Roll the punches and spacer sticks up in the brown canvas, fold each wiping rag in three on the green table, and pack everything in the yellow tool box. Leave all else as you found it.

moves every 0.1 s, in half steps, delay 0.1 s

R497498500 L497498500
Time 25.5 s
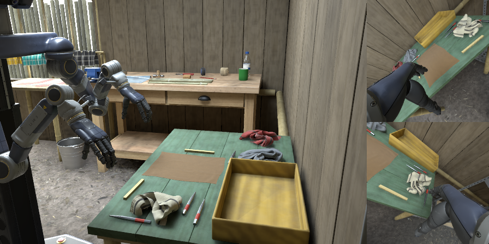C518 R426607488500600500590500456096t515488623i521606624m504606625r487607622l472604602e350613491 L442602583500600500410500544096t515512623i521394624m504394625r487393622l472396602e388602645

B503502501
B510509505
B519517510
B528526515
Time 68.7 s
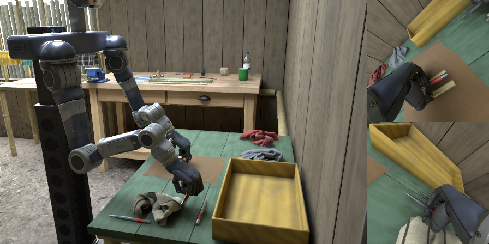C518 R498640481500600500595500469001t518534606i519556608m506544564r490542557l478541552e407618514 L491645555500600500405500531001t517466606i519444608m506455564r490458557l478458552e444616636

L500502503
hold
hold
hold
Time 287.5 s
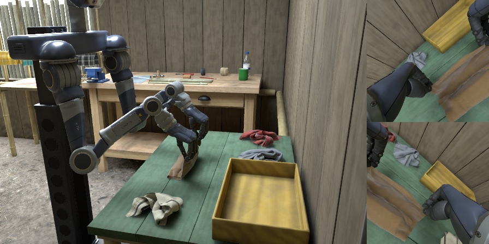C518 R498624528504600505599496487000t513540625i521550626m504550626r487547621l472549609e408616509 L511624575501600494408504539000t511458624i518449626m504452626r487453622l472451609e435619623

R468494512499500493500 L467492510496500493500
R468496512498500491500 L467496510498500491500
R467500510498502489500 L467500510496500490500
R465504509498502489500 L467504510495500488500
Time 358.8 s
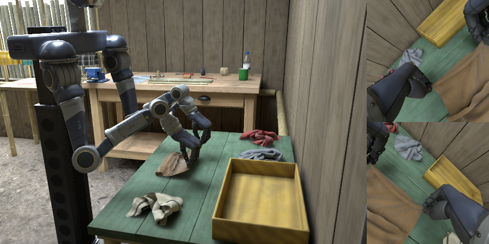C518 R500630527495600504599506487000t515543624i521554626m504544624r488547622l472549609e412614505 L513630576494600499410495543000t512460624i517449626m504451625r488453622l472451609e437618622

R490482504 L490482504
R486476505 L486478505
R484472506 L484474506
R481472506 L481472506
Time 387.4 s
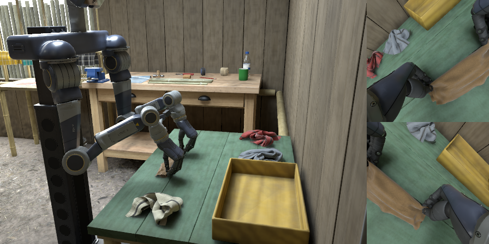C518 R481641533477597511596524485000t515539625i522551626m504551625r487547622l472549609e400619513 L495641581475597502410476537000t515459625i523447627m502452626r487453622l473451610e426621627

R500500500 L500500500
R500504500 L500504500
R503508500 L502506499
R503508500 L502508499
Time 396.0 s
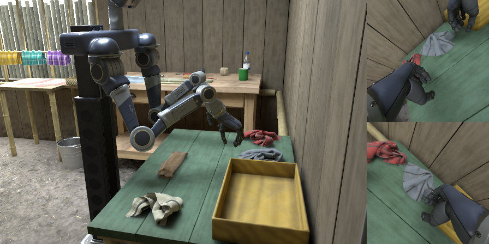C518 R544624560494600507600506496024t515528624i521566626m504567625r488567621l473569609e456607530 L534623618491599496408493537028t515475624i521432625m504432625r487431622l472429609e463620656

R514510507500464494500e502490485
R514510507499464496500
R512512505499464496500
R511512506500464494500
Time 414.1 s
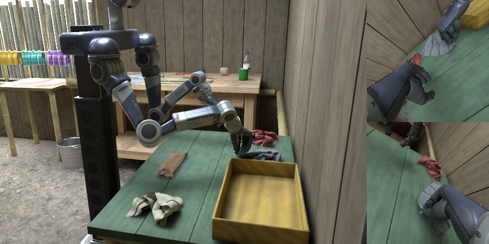C518 R552636566502600503565496576000t514538625i518552626m504550625r487546622l472549609e463601525 L534623618491599496408493537028t515475624i521432625m504432625r487431622l472429609e463620656

R461492494
R455492494
R455490494
R454490495
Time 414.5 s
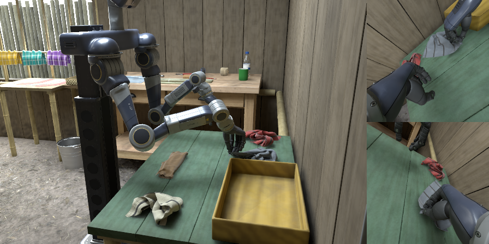C518 R544634564503600502565496576000t514538625i518552626m504550625r487546622l472549609e457604525 L534623618491599496408493537028t515475624i521432625m504432625r487431622l472429609e463620656

R454492495
R455492494501504502500
R458492494501510502500
R462496496498516501500
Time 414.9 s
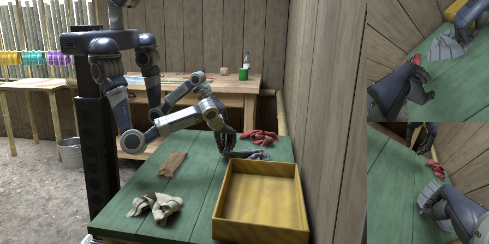C518 R534632563503600503568496573000t514538625i518552626m504550625r487546622l472549609e447610526 L534623618491599496408493537028t515475624i521432625m504432625r487431622l472429609e463620656

R466498498498524501500
R472498498500530500500
R472500498500532500500
R472500498500532500500
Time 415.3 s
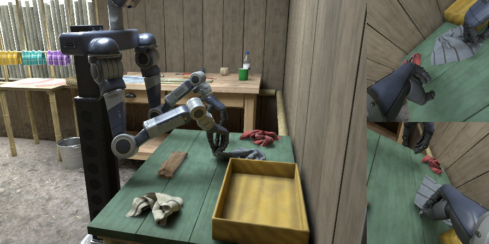C518 R528632563503600502580496560000t514538625i518552626m504550625r487546622l472549609e440614530 L534623618491599496408493537028t515475624i521432625m504432625r487431622l472429609e463620656

R472500498500532500500
R472498495498532501500
R470498497498532501500
R472500498500532500500
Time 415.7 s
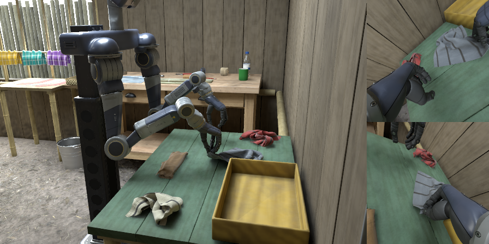C518 R521632562503600501593497536000t514538625i518552626m504551625r487546622l472549609e429619542 L534623618491599496408493537028t515475624i521432625m504432625r487431622l472429609e463620656

R472500498500532500500
R473498497500530500500
R476498497500526500500
R480500499498522501500
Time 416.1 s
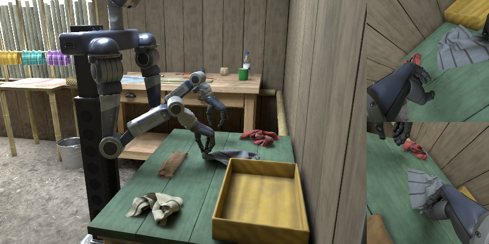C518 R517632561504600501599496517000t513538625i518552626m504551625r487546622l472549609e423620550 L534623618491599496408493537028t515475624i521432625m504432625r487431622l472429609e463620655

R486500499498514501500
R493500501500506500500
hold
hold
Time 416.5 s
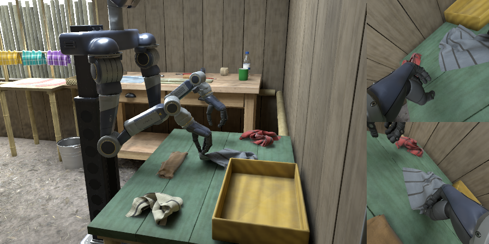C518 R514632561503600501600497508000t513538625i518552626m504551625r487546622l472549609e420621555 L534623618491599496408493537028t515475624i521432625m504432625r487431622l472429609e463620655

hold
L499500498t500504500i500497500m500496500r500496500l500497500
L500500494
L505504485i500497500r500497500
L510510472
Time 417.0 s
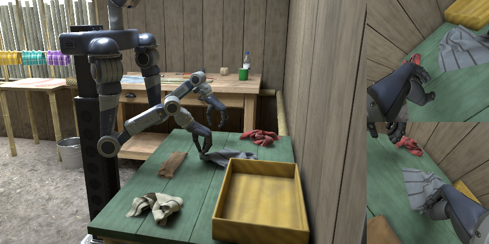C518 R514632561503600501600497508000t513538625i518552626m504551625r487546622l472549609e420621555 L535623617491599496408493537034t515478624i521429625m504428625r487428622l472426609e463620655

L515514463
L517514456
L517516453
L517516456499504498500
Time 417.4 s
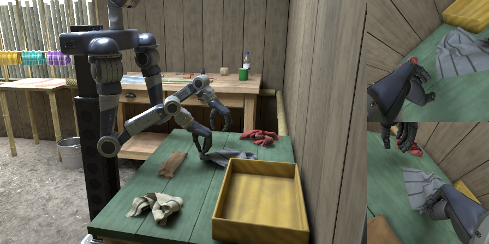C518 R514632561503600501600497508000t513538625i518552626m504551625r487546622l472549609e420621555 L538626608490599497408492538035t515478624i521428625m504428625r487427622l472426609e466619654

L515514466499512498500
L512512474499520498500
L505512482497528497500
L502510490499534496500
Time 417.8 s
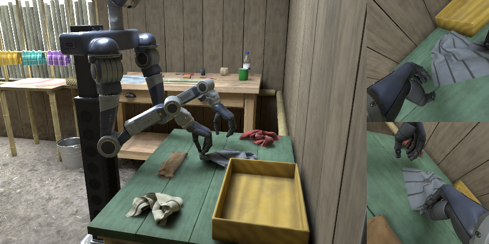C518 R514632561503600501600497508000t513538625i518552626m504551625r487546622l472549609e420621555 L542629601491600497412493548035t515478624i521428625m504428626r487427622l472426609e470618652

L500508494499536496500
L500508494497538497500
L500510494496538495500
L502510493496538495500
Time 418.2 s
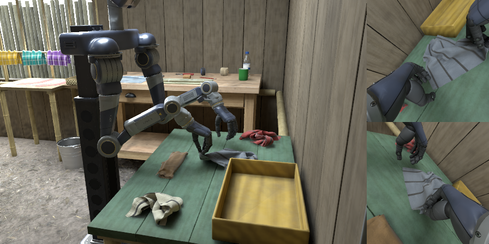C518 R514632561503600501600497508000t513538625i518552626m504551625r487546622l472549609e420621555 L542632599493600498431497573035t515478624i521428625m504428625r487427622l472426609e471618653

L501510492497538497500
L499508493499538496500
L500508494499536496500
L500508494497536497500
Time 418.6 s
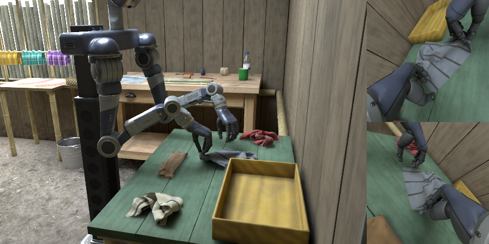C518 R514632561503600501600497508000t513538625i518552626m504551625r487546622l472549609e420621555 L543634597495600498451499587035t515478624i521428625m504428625r487427622l472426609e473617653

L500510494497538497500
L502510493497538497500
L501510492497538497500
L499508493499538496500
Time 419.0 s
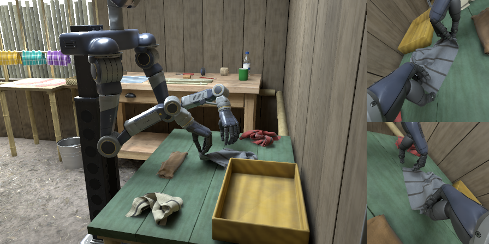C518 R514632561503600501600497508000t513538625i518552626m504551625r487546622l472549609e420621555 L543636596497600498478502598035t515478624i521428625m504428625r487427622l472426609e478616653

L500510494499538496500
L500508494497536497500
L500508494497532497500
L499506496500526497500
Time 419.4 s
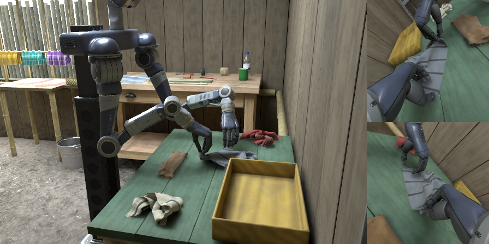C518 R514632561503600501600497508000t513538625i518552626m504551625r487546622l472549609e420621555 L544638594499600497506503600035t515478624i521428625m504428625r487427622l472426609e484613652

L499502498499516498500
L500500500499508498500
L500500500
hold
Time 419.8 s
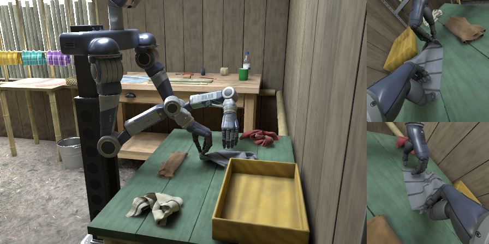C518 R514632561503600501600497508000t513538625i518552626m504551625r487546622l472549609e420621555 L544639594500600496517504598035t515478624i521428625m504428625r487427622l472426609e487612652

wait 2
L497500500
L497504500
L497508500
L498512501
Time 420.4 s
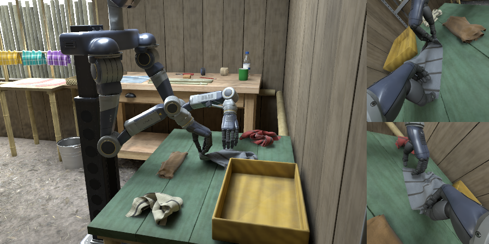C518 R514632561503600501600497508000t513538625i518552626m504551625r487546622l472549609e420621555 L544640593500600496517504599035t515478624i521428625m504428625r487427622l472426609e487612651

L500514500
L499514498
L499514498
L499512498
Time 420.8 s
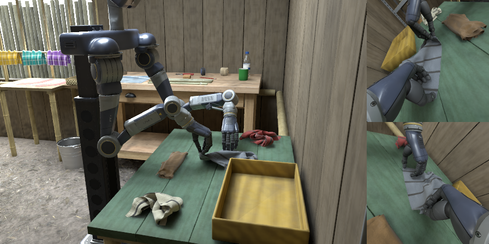C518 R514632561503600501600497508000t513538625i518552626m504551625r487546622l472549609e420621555 L544643593499600496517504599035t515478624i521428625m504428625r487427622l472426609e486612652

L497508500
L497506500
hold
L498506501
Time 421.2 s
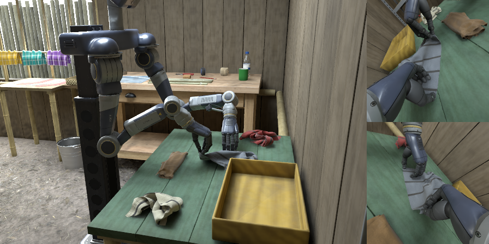C518 R514632561503600501600496508000t513538625i518552626m504551625r487546622l472549609e420621555 L544644593500600497517503599036t515479624i521428625m504428625r487427622l472426609e486612652

Lt500499501
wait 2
Lt500494500i500505500m500505500r500505500l500505500
hold
Lt500493500i500505500m500506500r500505500l501505500
Lt500493500i500505500m500506500r500505500l501505500
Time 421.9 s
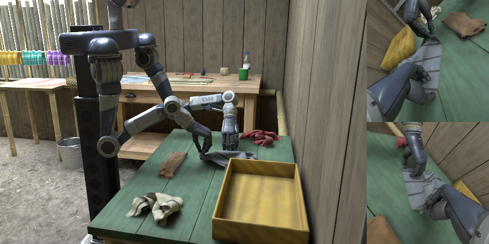C518 R514632561503600501600497508000t513538625i518552626m504551625r487546622l472549609e420621555 L544644593500600497517503599030t515477625i521432625m504431626r487431622l472430609e486612652

Lt500493499i500505500m500506500r500505500l500505500
Lt500492499i500505500m500506500r500505500l500505500
Lt500492499i500505500m500506500r500505500l500505500
Li500505500m500506500r500505500l500505500
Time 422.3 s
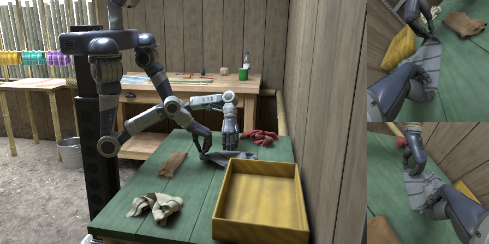C518 R514632561503600501600497508000t513538625i518552626m504551625r487546622l472549609e420621555 L544644593500600497517503599019t515472625i521437625m504438626r487437622l472436609e486612652

Lt500494500i500505500m500506500r500505500l500505500
Lt500494500i500505500m500506500r500505500l500505500
Lt500494500i500506500m500506500r500506500l500505500
Lt501493500i500506500m500506500r500506500l500505500
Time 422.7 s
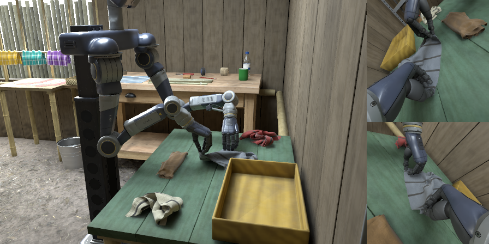C518 R514632561503600501600497508000t513538625i518552626m504551625r487546622l472549609e420621555 L544644593500600497517503599008t514468625i521443626m504446626r487443622l472442609e486612652

Lt501492499i500506499m500506499r500506500l500505500
Lt501491499i500506499r500506500l500505500
Lt501490499i500505499l501505500
Lt501490497i500504499
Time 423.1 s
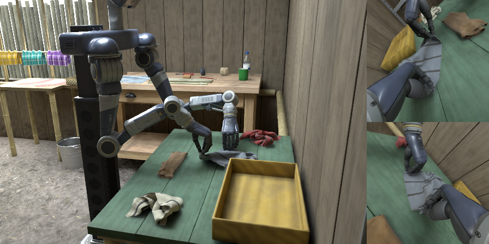C518 R514632561503600501600497508000t513538625i518552626m504551625r487546622l472549609e420621555 L544644593500600497517503599000t514464626i521449626m504452626r487450622l472448609e486612652

Lt502480493i499509497m501506498
Lt503474489i498511495m501507496
Lt504475489i498513494
Lt504477490
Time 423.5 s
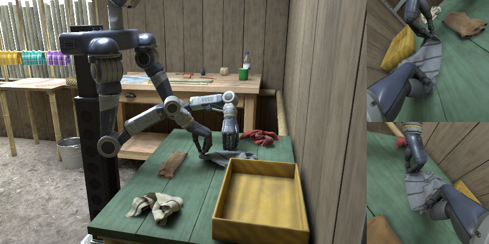C518 R514632561503600501600497508000t513538625i518552626m504551625r487546622l472549609e420621555 L544644593500600497517503599000t514457624i521451625m504454625r487453622l473451609e486612652

hold
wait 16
L498502501
L498498501
L498492501
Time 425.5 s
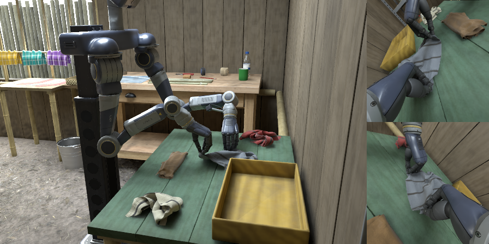C518 R514632561503600501600497508000t513538625i518552626m504551625r487546622l472549609e420621555 L544644593500600496517504599000t513457624i517449625m504454625r487453622l473452609e486612652

L497482503500498500500m501506497
R497498500 L495476504500496500500
L495472507500490500500
L494472508500486500500
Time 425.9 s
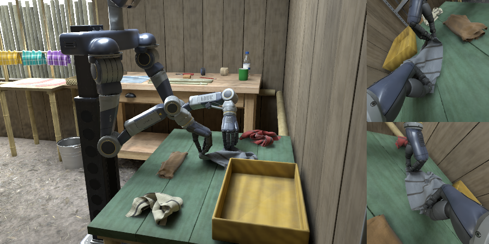C518 R514632561503600501600497508000t513538625i518552626m504551625r487546622l472549609e420621555 L544640594500600496513504599000t513457624i517449625m504453625r487453622l473452609e485612652

L494472508500484500500
L494476508500486500500
L494484505500492500500
L497492503500496500500
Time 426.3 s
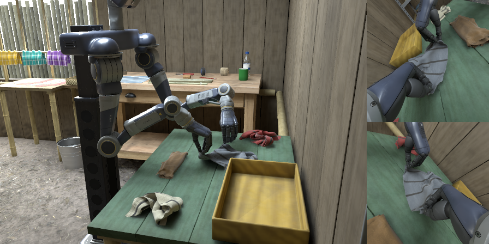C518 R514632561503600501600497508000t513538625i518552626m504551625r487546622l472549609e420621555 L543635595500600496504504600000t513457624i517449625m504453625r487453622l473452609e483613652

hold
hold
L497500500t502496499i504503499m500497499r500496500l500496500
hold
Lt502493498i502505498m500499499
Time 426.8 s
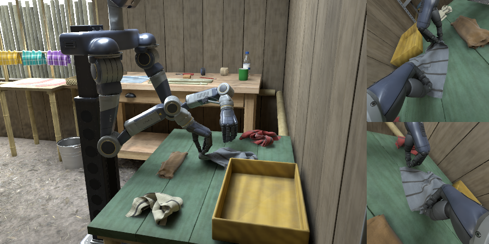C518 R514632561503600501600497508000t513538625i518552626m504551625r487546622l472549609e420621555 L543635595500600496503504600000t514457624i520448626m504452625r487451622l473450609e483614652

Lt502486495i499509497m500502499
L498496501t501492498i499506498m500502500
R500494500 L498492501t501499499i500503499m500500501
R503484497 L498478504t501501500i500502499
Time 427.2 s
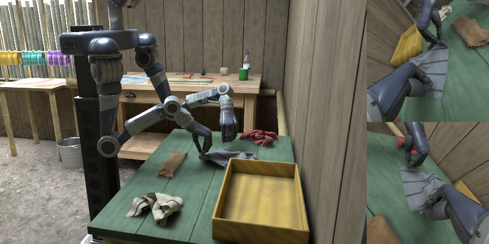C518 R514632561503600501600497508000t513538625i518552626m504551625r487546622l472549609e420621555 L543635595500600496503504600000t514455624i521448626m504450625r487449622l473448609e483613652

R506474495 L497464505i500502499
R509464492e535494446 L498452507t500499499m500500499
R511456491 L498446507t500498499
R512452489 L497444508i500503499
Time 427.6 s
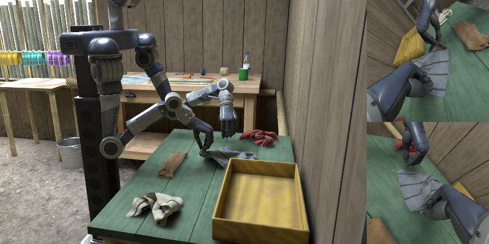C518 R516627560504600501600496508000t513538625i518552626m504551625r487546622l472549609e425620548 L543628596500600496503504600000t514457624i521448626m504451625r487449622l473448609e485612652

R513452491 L497442508t500497499
R514452488 L498442510
R514452488 L498442510
R513450491 L497444508501498502500
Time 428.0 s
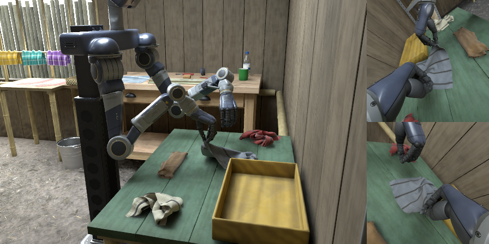C518 R519617557503600500600497508000t513538625i518552626m504551625r487546622l472549609e435616536 L542616598500600496503504600000t514457624i522448626m504450625r487449622l473448609e490610651

R512450492 L498446507501494502500
R511452491 L498448504498486501500
R511452491500498500500 L497450503498478501500
R512450492500496500500 L498452501498472501500
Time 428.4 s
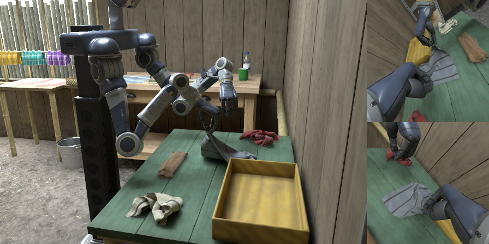C518 R522607555503600501600497508000t513538625i518552626m504551625r487546622l472549609e445611528 L542604599500600496497504600000t514457624i522448626m504450625r487449622l473448609e495606650

R510450494503494500500 L500454500498468501500
R509450495503494500500 L500456500500468503500
R507450496503494500500e539464474 L500456500500468503500
R509448495503494500500e537462476 L500454500498468501500
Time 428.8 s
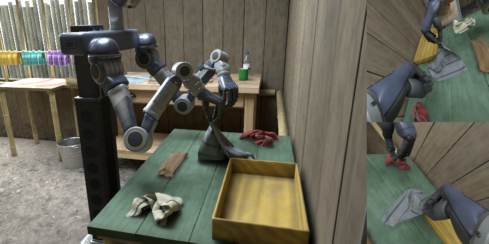C518 R525596553503600502599497512000t513538625i518552626m504551625r487546622l472549609e455604523 L543594599499600495475504597000t514457624i522448626m504450625r487449622l473448609e498604648

R509448495503494500500e535462480 L498454501500468500500
R509450498502494499500 L498454501501466502500
R507450496502494499500 L500456500500466503500
R509450495503494500500e528456478 L500456500498468501500e522476492
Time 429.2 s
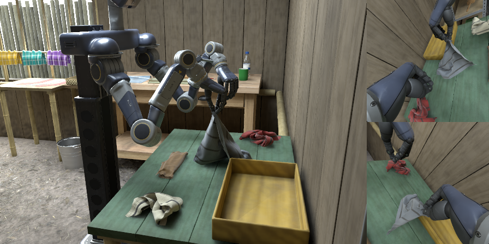C518 R527585552503600504599496516000t513538625i518552626m504551625r487546622l472549609e462596518 L543584599499600495451504587000t514457624i522448626m504450625r487449622l473448609e501600645

R509452495501494502500e522448467 L498456501498470501500e532472512
R507458496501496502500e514450464 L500460503498472501500e536468529
R504468499e505458469 L500468503498476501500i500502499e535468534
R503480500502498499500e499472477 L498480501500486500500e523478523
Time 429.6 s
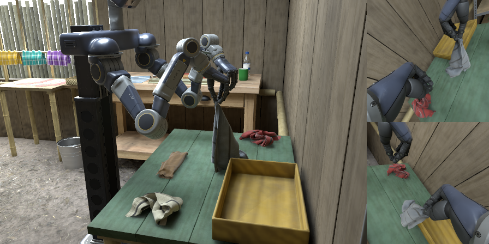C518 R529575551502600505598497520000t513538625i518552626m504551625r487546622l472549609e467586512 L543575599499600494433504574000t514457624i522448626m504450625r487449622l473448609e507594647

R500490500e497484484 L498490501500494500500t500498499e511488509
Le504496505
hold
L498498501500500500500
